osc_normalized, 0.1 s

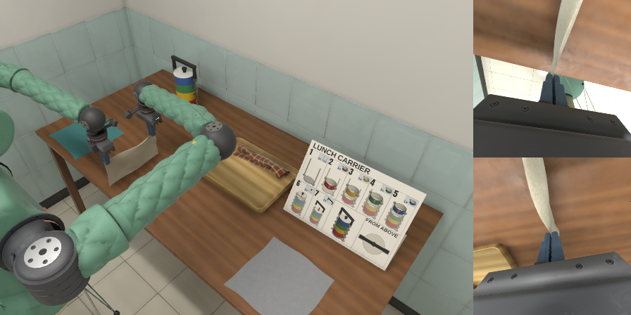R 718 263 923, 0 2 -100, 0 100 2, 2. L 485 264 923, -1 2 -100, 0 -100 -2, 2. Base. Camera 14 -840 1931, 55 49 -68, 66 -75 -1

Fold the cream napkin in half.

[0.000, -0.035, -0.034, 0.021, -0.001, 0.001, 0.94, 0.002, -0.035, -0.033, 0.024, -0.003, 0.002, 0.93, 0.000, 0.000, 0.000]
